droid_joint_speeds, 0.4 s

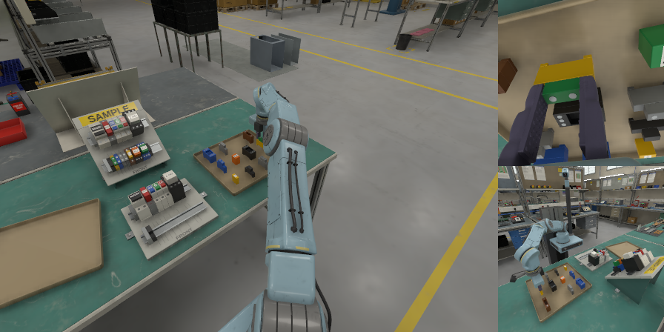R joints 46 68 24 37 -51 94 -150, 613 -449 67, 0 0 -100, -100 0 0, 29. Torso joints 517. Base. Camera 5 131 653, 58 -48 -66, -63 -77 0

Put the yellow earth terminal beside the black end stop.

[0.11, -0.50, 0.21, 0.94, 0.07, -0.42, 0.55, 0.74, 0.000, 0.000, 0.000, 0.000]
